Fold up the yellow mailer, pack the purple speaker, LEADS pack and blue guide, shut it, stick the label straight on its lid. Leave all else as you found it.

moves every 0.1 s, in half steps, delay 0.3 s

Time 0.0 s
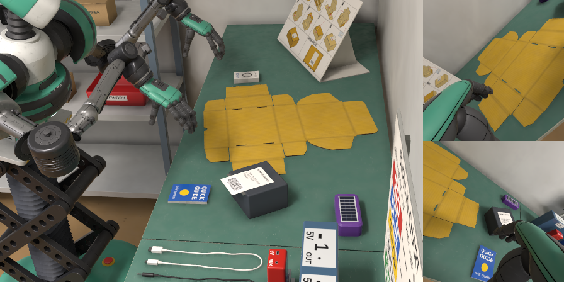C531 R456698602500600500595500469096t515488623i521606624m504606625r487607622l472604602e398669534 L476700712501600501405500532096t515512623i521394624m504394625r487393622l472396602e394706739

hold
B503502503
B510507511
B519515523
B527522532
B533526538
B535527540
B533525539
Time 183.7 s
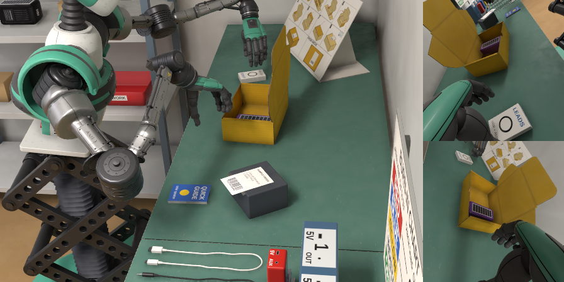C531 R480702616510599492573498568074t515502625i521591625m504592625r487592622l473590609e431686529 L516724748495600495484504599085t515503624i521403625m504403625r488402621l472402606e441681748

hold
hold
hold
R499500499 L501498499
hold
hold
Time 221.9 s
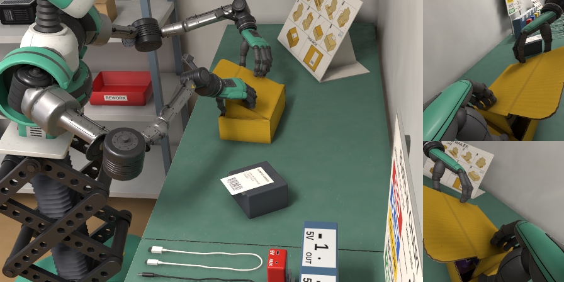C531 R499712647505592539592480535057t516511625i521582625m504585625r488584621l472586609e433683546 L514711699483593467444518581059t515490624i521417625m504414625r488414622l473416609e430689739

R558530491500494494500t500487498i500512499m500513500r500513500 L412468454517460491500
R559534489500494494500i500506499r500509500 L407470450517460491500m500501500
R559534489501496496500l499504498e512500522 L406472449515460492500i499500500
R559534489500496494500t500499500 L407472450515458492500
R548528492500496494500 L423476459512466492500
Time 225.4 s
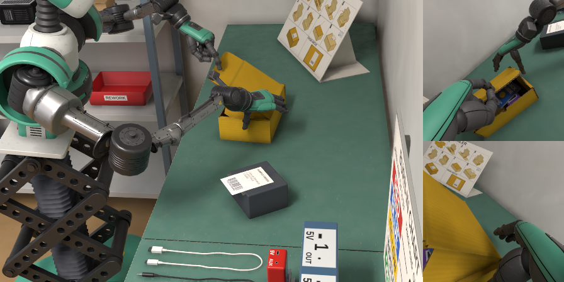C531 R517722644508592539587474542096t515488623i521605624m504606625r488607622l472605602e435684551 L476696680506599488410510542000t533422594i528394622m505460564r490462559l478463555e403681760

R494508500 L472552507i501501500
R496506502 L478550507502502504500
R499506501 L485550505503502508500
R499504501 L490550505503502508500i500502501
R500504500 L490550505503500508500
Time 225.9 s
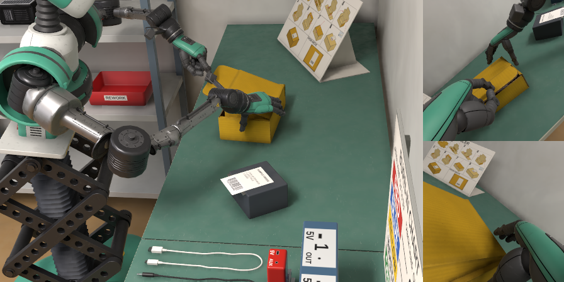C531 R515724644508592539587474543096t515488623i521605624m504606625r488607622l472605602e435685551 L470707681505599488410510542000t533422594i529392621m505460564r490462559l478463555e395675765

R499504499 L490550505505500507500i500501501
R499504499 L490550505505500510500i500500501
L496548504509502517500
L499548501511502521500i499501501
L500548500508502515500i499501501
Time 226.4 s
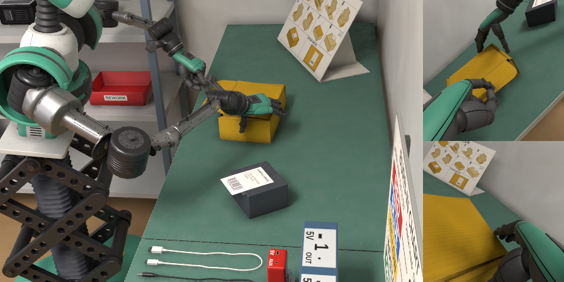C531 R515725644508592539587474543096t515488623i521606624m504606625r488607622l472605602e435686551 L467720682499600491410502543000t533422594i529391621m505460564r490462559l478463555e393676765

L497546500i499502501
L497530503
L499512501i499503501
Li499499499
Ri500498501
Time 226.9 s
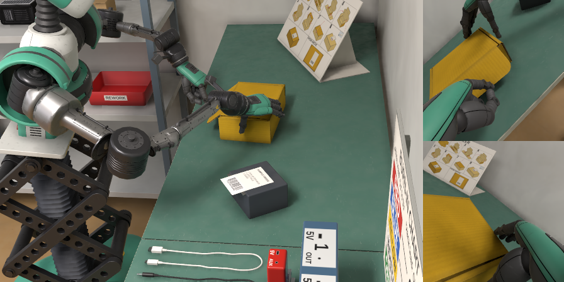C531 R515725644508592539587474543096t515488623i521607624m504606625r488607622l472605602e435686551 L466731683488599496411491544000t533422594i529391622m505460564r490462559l478463555e395685761

hold
Li499499499
Li500498499
R500502500 Li500497498
Li500495498
hold
Li500495498
Li500495498
L503500500i500494498
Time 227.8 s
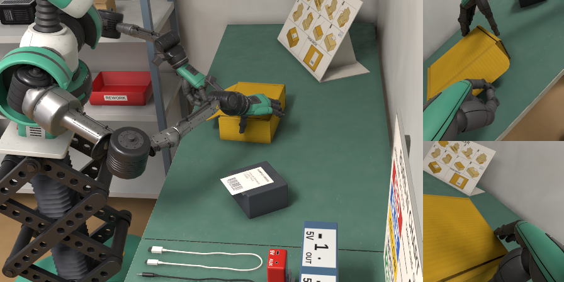C531 R515725644508592539587474543096t515488623i521606624m504606625r488607622l472605602e435686551 L466731683488599497411491544000t533422594i528394622m505460564r490462559l478463555e395685761

R501506501 L503512500i500494498
R503512500 L506528500
R503512500 L506528500i500493497
L507514498
Ri500498501 L514492497
L521474495
Ri500496501 L527458492i500495498
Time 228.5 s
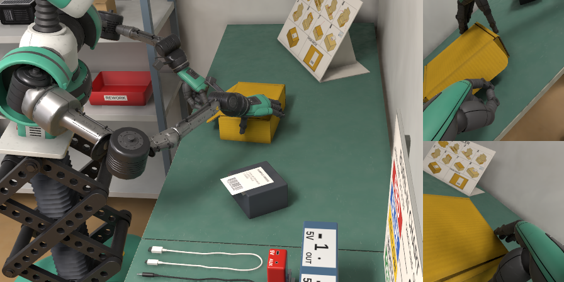C531 R515726644509591540586473543096t515488623i521606624m504606625r488607622l472605602e434686551 L466735682488599496411491544000t533422594i529390621m505460564r490462559l478463555e395686761

Ri501493503 L531448490
Ri502491504 L531448490
Ri502489504 L527456492i501492497
Ri502488504 L522462493i501492497
Ri502489504 L520466494i501492497
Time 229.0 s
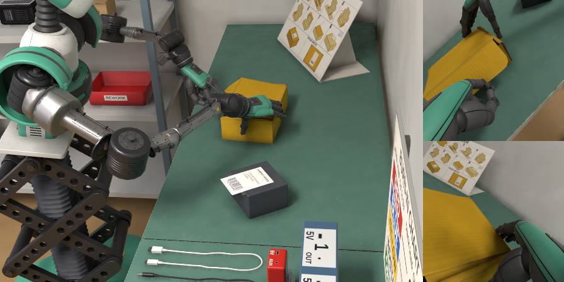C531 R516726644509591539587473542096t515488623i520611622m504606625r488607622l472605602e434686551 L470729681488599497411491544000t533422594i528393622m505460564r490462559l478463555e399689759

Ri502489504 L527472492
L538482489
Ri502489504 L545490487i501494497
L545494487
Ri502488504 L532494489i501496498
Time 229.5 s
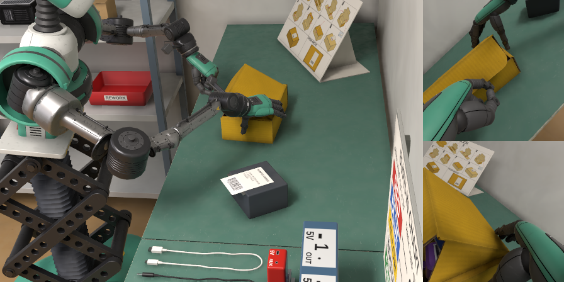C531 R516726644509591540587473542096t515488623i521608623m504606625r488607622l472605602e434686551 L476720679488599497411491544000t533422594i529389621m505460564r490462559l478463555e407692754

hold
Ri502487504 L504498498i501499499
hold
Li500499500
R490502505i501486504 Li500499500
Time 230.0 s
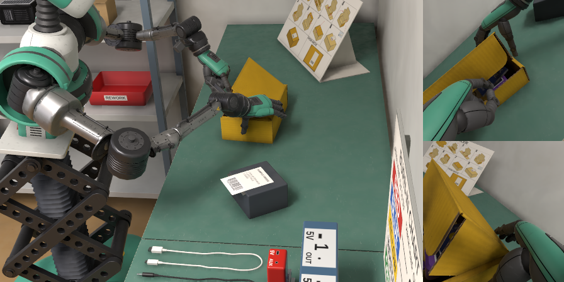C531 R516726644509591540587473542096t515488623i521608623m504606625r488607622l472605602e434686551 L484719677488599497411490544000t533422594i529386620m505460564r490462559l478463555e412694750

R482482508 L500498500499498501500
R471462511500496503500i501485504 L500496500
R462456514e501482484 L500494500i500499499
R460462514i501493502 L500490500
R458470513i501497501 L500490500i499498499
R462474511i501498501 L501490499
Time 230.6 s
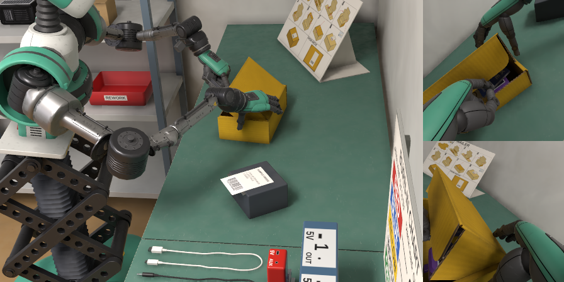C531 R513721645508591540587474542096t515488623i521599626m504606625r488607622l472605602e434686550 L484719677488599496410490543000t533422594i529389621m505460564r490462559l478463555e412694750

R472488510i501498501 L499492499500500497500
R482500508i502499500 L499492499498500496500
R486506506499498501500i502499500 L500492500497498494500
R486508506 L500496500495498490500i501496498
R486510506i503499501 L499508501491498481500i501495498
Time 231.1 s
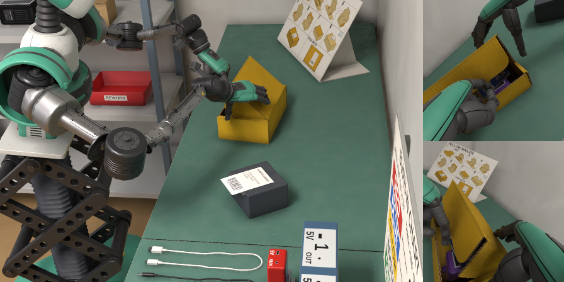C531 R505715647508591540587474542096t515487623i520602625m504606625r488607622l472605602e433684547 L484717677488599496410491544000t533422594i528392622m505460564r490462559l478463555e413694750

R489510506i503500500 L496518502488498472500
R489508506 L496524502486496468500i501494498
R490508505i503498501 L494524500486496468500i500494498
R490512505 L494528500488498472500
R489516506i503495502 L493526502491498478500
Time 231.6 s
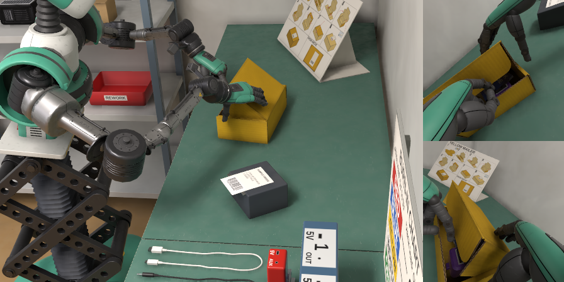C531 R503716648508591540587474542096t515487623i521607624m504606625r488607622l472605602e433685546 L484720677505599488410510542000t533422594i529391622m505460564r490462559l478463555e403693755

R486518509i503494502 L490518502
R485518508i503493502 L490508502497500494500i501495498
Ri503492503
Rm501496501
Ri502489504 Li502494497
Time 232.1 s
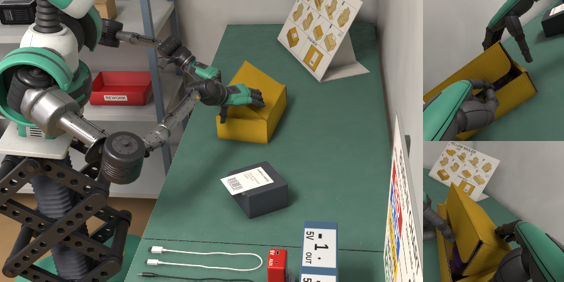C531 R501718648509591540587473542096t515488623i521610623m503609625r488607622l472605602e432686546 L482725677521596481412526539000t533422594i528390622m505460564r490462559l478463555e393691759

Rm501494501 L500498500
Ri502488504 Li502493496
R492514506m501494502 L500496503500502500500i502494497
R492520506i502488504m501494502 L502494507500506500500i502494497
R493524505i502487504m501494502 L502492510501508501500
R493528505m501493501 L503490511499508501500
R495530506i502486505m500492502 L502492510500506500500
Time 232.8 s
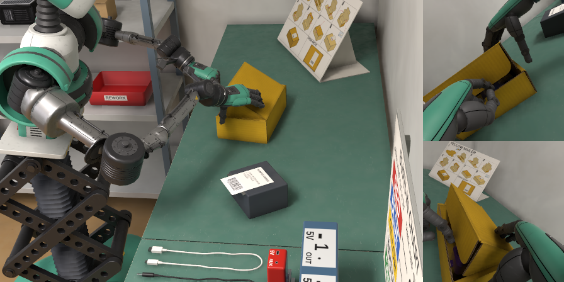C531 R501718649510591540587472542096t515488623i521609623m504608625r488607622l472605602e431687546 L482725677520596481412526540000t533422594i529391621m505460564r490462559l478463555e393690760

R492534506i501485505m500492502 L502494507i500493497
R492536506i501484505 L499496504497500497500
R492540506i501484505m500491502 L499498504496498496500i499491497
R492540506
Ri500483505 L503496503i498490496
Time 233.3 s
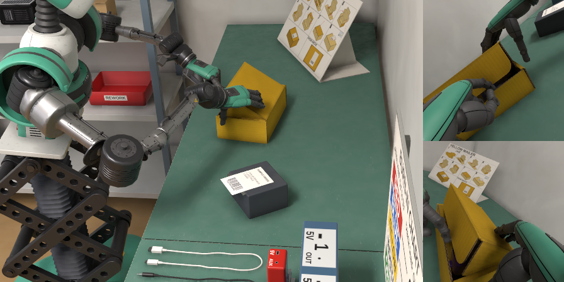C531 R502719648512590542586470541096t515488623i522609623m505608625r488607622l472605602e431688546 L481725679518597482414524545000t533422594i530392622m505460564r490462559l478463555e393687761

Ri500482505m499490502
Ri500481505
Rm499489502 Li498490496
R492532506i499480506 L503494503
R495516506491500513500i499479506m498488503 L497492506500500500500i497490496
R499500507492504512500 L490490507500500503500i497490496
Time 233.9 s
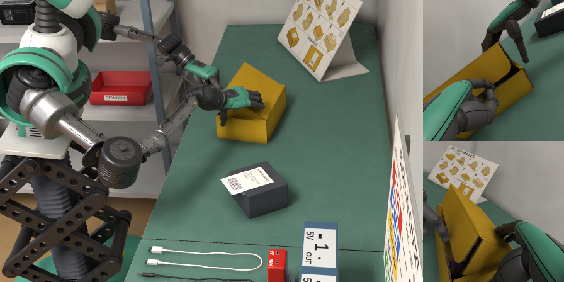C531 R502720648513590543585468541096t515488623i522609623m505608624r488607622l472605602e430689546 L481725679518596481414525545000t533422594i530392622m505460564r490462559l478463555e392686761

R502484504495506512500i499479505 L488488510502498504500
R500474503493504510500e516476506 L482482513502498504500
R493468502492500506500i500488503m500497500e516472504 L468470525503498506500
R489468503490496502500i500496501m501506499 L460460537503500506500
R487474505489494498500i501504499m501509498 L466464540i500496498e487298520
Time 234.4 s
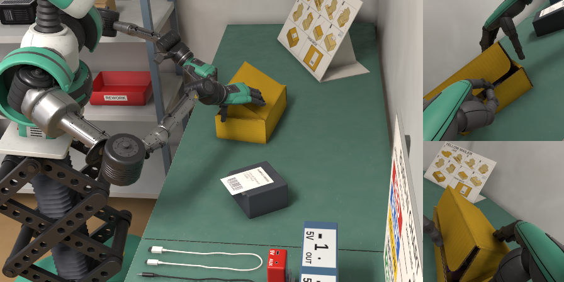C531 R502716649512591541588472538095t515488623i521597627m503598627r488607622l472605602e431688547 L478724681516597482414522545000t533422594i528388621m505460564r490462559l478463555e392683763

R492480506489492498500i501509498 L477470536499500499500e493300493
R496484507489492498500i500515497 L486474539497498497500i501498499e485346478
R496484510489492498500i500516496 L492472539497498497500i501499499e478388474
R493484513487492496500m500501500 L500468538496498496500i502502501
R491484516486492495500 L509464535497498494500i501508504
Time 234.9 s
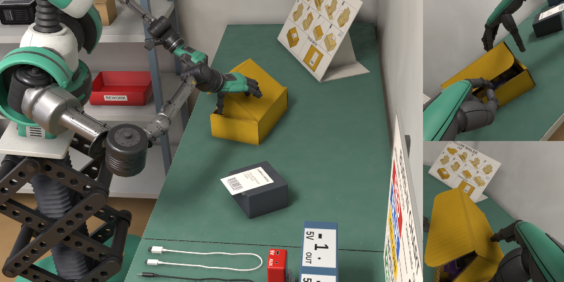C531 R500710650510594532586475545096t515488623i521593628m504606625r488607622l472605602e435681548 L471715690515597483414521546000t533422594i527382618m505460564r490462559l478463555e387640766

R491482519486492495500 L520462532497500494500i500508504
R492486517487492496500 L521466525497500494500
R498492509491496498500 L515480514
L504492504i500501500
hold
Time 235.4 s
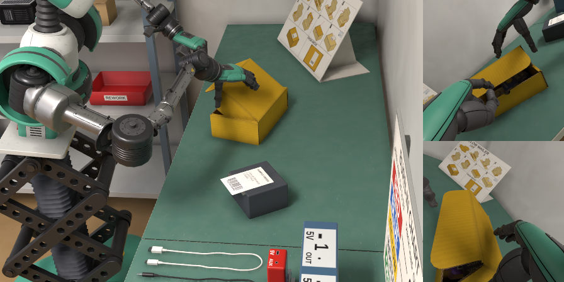C531 R498706653512597523582478552096t515488623i521605624m504606625r488607622l472605602e438678551 L473707698519596480414526545000t533422594i529389621m505460564r490462559l478463555e384625760

hold
hold
hold
R510510493500506500500 L516506504500506500500
R519520488500514500500 L530510506500514500500
R518524487500516503500 L537516504500518500500
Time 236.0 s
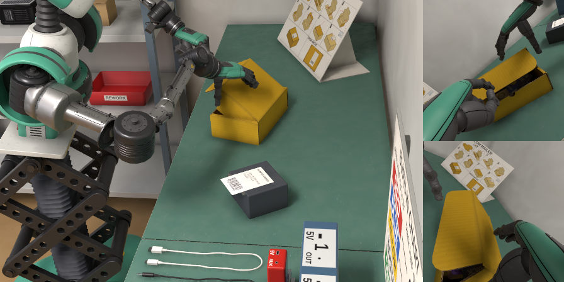C531 R498706654512597520581478554096t515488623i521605624m504606625r488607622l472605602e439677553 L474705699520596480414527544000t533422594i528390621m505460564r490462559l478463555e384620758

R510516493501514501500 L534520499500516500500
R489502503500510500500 L527526497500510500500
R469488515499508499500 L520528499499506499500
R458480522 L511526500499504499500
R460480520 L508522500
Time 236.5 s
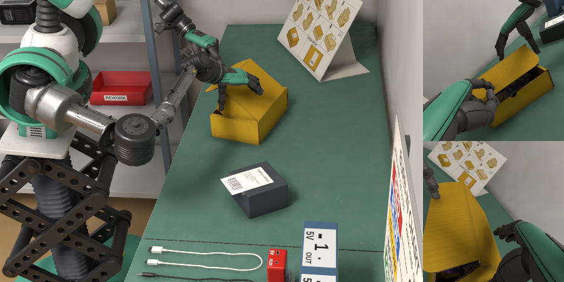C531 R501710652514597519587479545096t515488623i521605624m504606625r488607622l472605602e439679553 L482710700517596478420526554000t533422594i529391621m505460564r490462559l478463555e399613749

R468490517 L508524497
R475502512e503498503 L512524492
R485508508 L518524489
R493506505 L524518486
R493510505 L524518486i500498500
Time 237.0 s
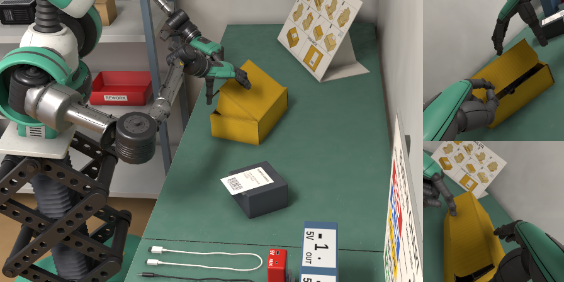C531 R492707656515597518588479543096t515488623i521605624m504606625r488607622l472605602e440679555 L484716699517596477421527555000t533422594i529391621m505460564r490462559l478463555e403620753

R489518506 L518522489
R486524506 L508532494i500497499
R485526508 L501536499
R485530508 L494526503
R488530508 L493510505
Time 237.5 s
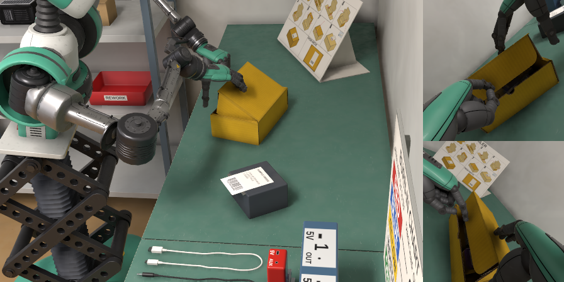C531 R490709658514597518588479543096t515488623i521606624m504606625r488607622l472605602e440680556 L489721697517596477421527555000t533422594i529392623m505460564r490462559l478463555e407626755

R490522505 Li500496498
Li500495498
L501498499
Ri502498501 Li500493497
hold
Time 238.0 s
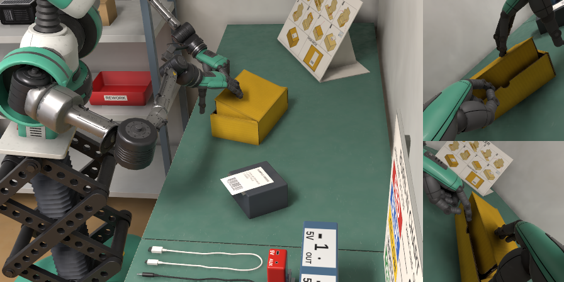C531 R487715659515597519588478543096t515488623i520607624m504607625r488607622l472605602e439683556 L488725698517596478421527555000t533422594i528393622m505460564r490462559l478463555e407633758

Rm501499500 L500498500i501492497
R499506501i502497501 L488494510i501493497
R499508501 L473488524
R493516505m500499500 L466474534i500494497
R490524505 L469464539i500497499
R487530505i501498501 L478450545i500503502
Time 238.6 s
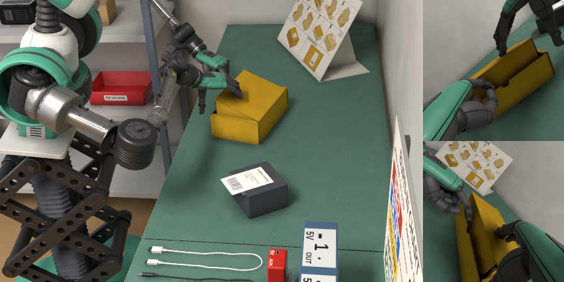C531 R487716659515597519588478543096t515487623i521606624m504607625r488607622l472605602e438684556 L486725699517596478421527555000t533422594i529390621m505460564r490462559l478463555e404631759

R489530503 L485442552
R492526503 L491446549i500504502
R496522502i500499500 L496462537e486458471
Ri499501500 L498480523
R501506501i499502499m501496501 L500492511500500500500
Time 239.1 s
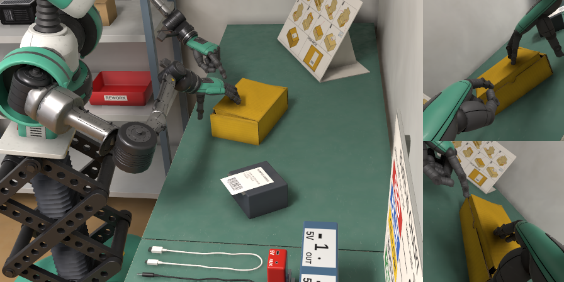C531 R485721660515597519588479543096t515488623i522605625m504608625r488607622l472605602e437687557 L480715709517596477421527555000t533422594i529389621m505460564r490462559l478463555e399612749

hold
Rm501496501
Rm501496501
R500494497e503490497
R500472492500500500500m501495501e504482490
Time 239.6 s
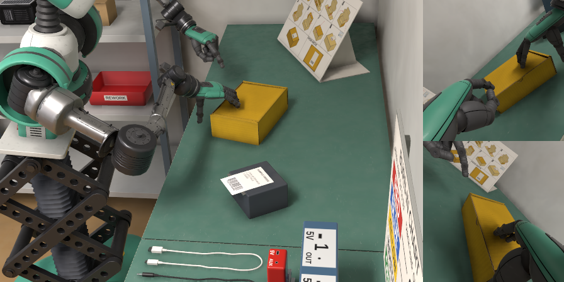C531 R484724660515597519588478543096t515487623i521605624m504608625r488607622l472605602e437688557 L480711713517596477421527555000t533422594i529390621m505460564r490462559l478463555e398611748

R501452482501502496500m500496501e501476482
R500442470504504490500m499501500
R500446456504504484500t500504501i500491501m499497499r500496500l500497502
R500454441505506480500t500510501i500485501m500491499r500490500l501493504
R503458423507508474500t500512501i500485501m500489500r500488500l501491505
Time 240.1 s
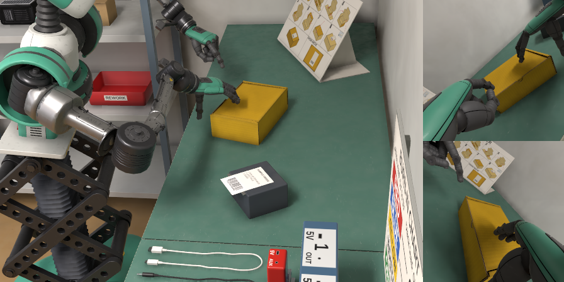C531 R485716657518596519587475542096t515488623i521606624m504603626r488607622l472605602e437684553 L480711713517596477421527555000t533422594i529390621m505460564r490462559l478463555e398610748

R502464409510508468500t500514500i500487500m500487500r500489500l501491504e440492415
R501470398510510466500t500512500i500487500m500488500r500488500l500490504e423492407
R501476390510512463500t500513500i500488500m500488500r500488500l500492502e407492409
R501480387511512461500t500512500i500495500m500489500r500488500l500491501e395488414
R498488387510510463500t500505500i500497500m500495500r500495500
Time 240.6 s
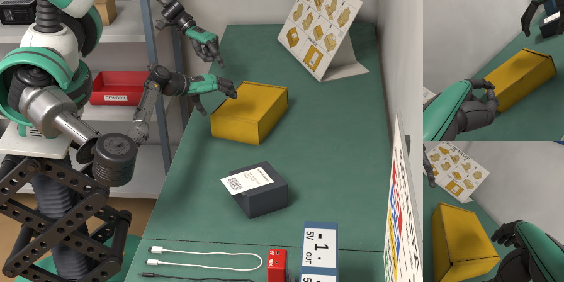C531 R486706640539589523582455535071t515503624i521587625m504590625r488593622l473594607e428683540 L480711713517596477421527555000t533422594i529390621m505460564r490462559l478463555e398610748

R495496390509508467500t500503500m500496500r500495500l500495500
R493502393509508470500t500499500i500499500m500499500r500497500l500495500
R490508396509508473500t500509500i500495500m500497500r500492500l500492500
R486514397506508476500t500503500i500496500m500497500r500497500l500496500
R485520399506506479500t500504500i500495500m500495500r500495500l500495500
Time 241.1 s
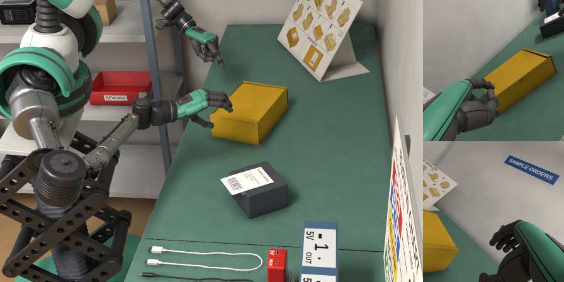C531 R486702612566571525567430523049t515514624i521578625m504578625r488580622l473583609e403679519 L480711713517596477421527555000t533422594i529390621m505460564r490462559l478463555e398610748

R483526403505506480500t500504500m500495500r500497500
R479532407504504484500t501511498i500495499m500498499
R477538410504504487500t499500500i500499500m500499500
R474542410504504490500t500501500i500499500m500499500
R471546413502504491500t500509498i500495499m500496499
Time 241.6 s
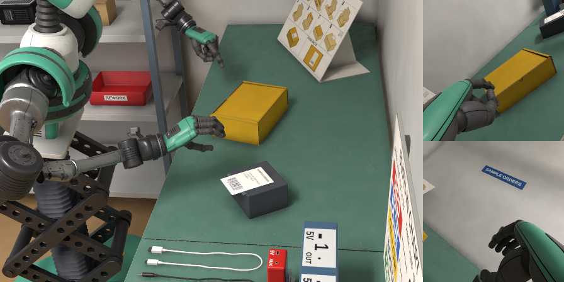C531 R482705588580555524553416516037t515520624i521572625m504572625r488573622l472575609e383667512 L480711713517596477421527555000t533422594i529390621m505460564r490462559l478463555e398610748

R470548415501502493500t500500501i500501500m500501500
R470550415501502493500t500498501m500500501
R474542427503502494500m500501501
R485524457t500497500
hold
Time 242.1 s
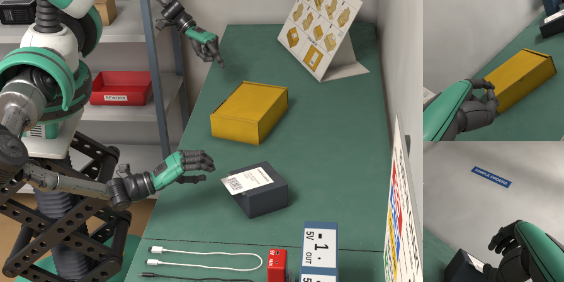C531 R474717564585547524545412513031t515525624i521570625m504572625r488572622l472574609e376659511 L480711713517596477421527555000t533422594i529390621m505460564r490462559l478463555e398610748

hold
hold
hold
hold
R520504508
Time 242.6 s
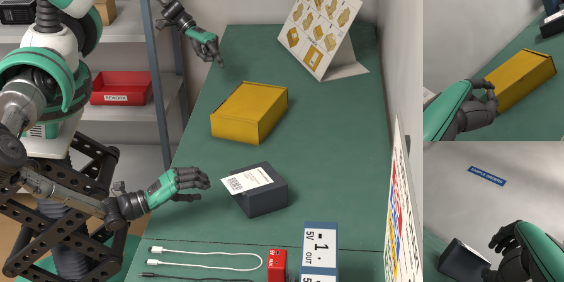C531 R473720558586546524544411512034t515522624i521571625m504571625r488572622l472574609e375659511 L480711713517596477421527555000t533422594i529390621m505460564r490462559l478463555e398610748

R542510514
R553512519
R552512518
R543508515
R534502510
R529500507
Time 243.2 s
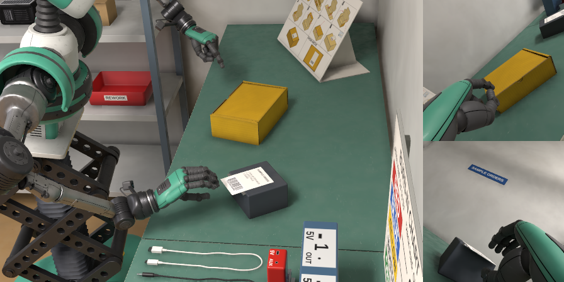C531 R479722560586546524544411512034t515522624i521571625m504571625r488572622l472574609e378664511 L480711713517596477421527555000t533422594i529390621m505460564r490462559l478463555e398610748

R526500507
R519500506
hold
hold
Rt500503500i500498500m500497500r500497500l500497500
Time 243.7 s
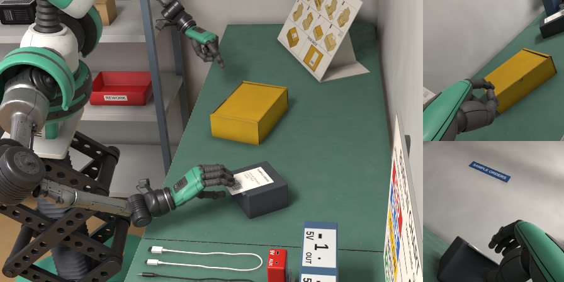C531 R488723563586546524544411512034t515522624i521571625m504571625r488572622l472574609e382671512 L480711713517596477421527555000t533422594i529390621m505460564r490462559l478463555e398610748

Rt500505500i500496500m500495500r500495500l500495500
Rm500495500r500495500l500495500
Rt500504500i500496500m500495500r500494500l500495500
Rt500504500i500496500m500495500r500494500l500495500
Rt500504500i500496500m500495500r500494500l500495500
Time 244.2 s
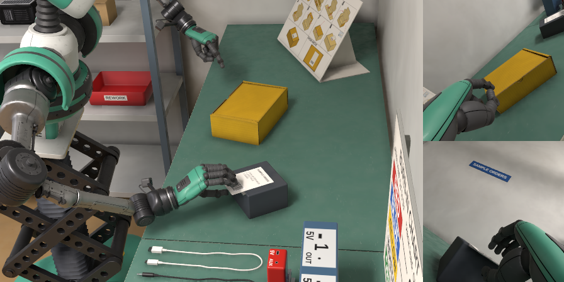C531 R489723564586546523544411512027t515526624i521568625m504567625r488568622l472570609e383671513 L480711713517596477421527555000t533422594i529390621m505460564r490462559l478463555e398610748

Rt500504500i500496500m500495500r500494500l500495500
Rt500504500i500496500m500495500r500494500l500495500
Rt500504500i500496500m500495500r500494500l500495500
Rt500504500i500496500m500495500r500494500l500495500
Rt500504500i500496500m500495500r500494500l500495500
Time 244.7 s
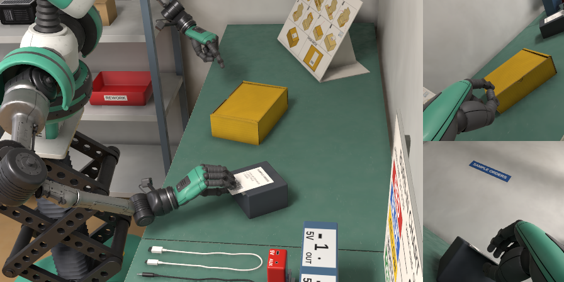C531 R489723563586546523544411512016t515531624i521563625m504560625r488560622l472563609e383671513 L480711713517596477421527555000t533422594i529390621m505460564r490462559l478463555e398610748

Rt500504500i500496500m500495500l500495500
Rt500505500i500496500m500495500l500495500
Rt500505500i500496500m500500499r500499499
Rt500506500i500495500
Rt500502499i500495500
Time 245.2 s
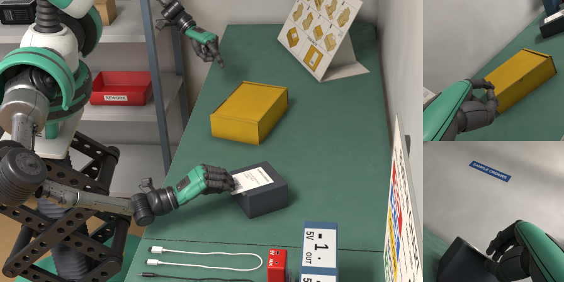C531 R489723564586546523544411512004t515537624i521557625m504554626r488552622l472555609e383671513 L480711713517596477421527555000t533422594i529390621m505460564r490462559l478463555e398610748

Rt500506498i500498499m500495499l501497500
Rt501511496i499496498m500494499r500498499
Rt501517494i499495497
R500502500m500495498l500499500
Ri500494497m501494497
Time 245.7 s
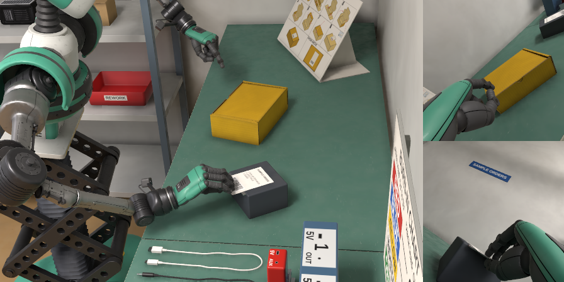C531 R489723563586546523544411512001t515538625i521553626m504554625r487552622l472552609e383671513 L480711713517596477421527555000t533422594i529390621m505460564r490462559l478463555e398610748

Rt502513495m501493497r501497499
hold
Rt501513495i499494498
Rm500493497r500498499
hold
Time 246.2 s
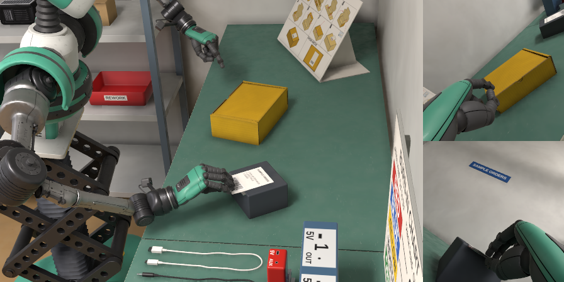C531 R489723563586545523543411512000t516541624i521553625m504554626r488552622l472550609e383671513 L480711713517596477421527555000t533422594i529390621m505460564r490462559l478463555e398610748

R500502500
R500492500
R500480500
R499464499
R494454497
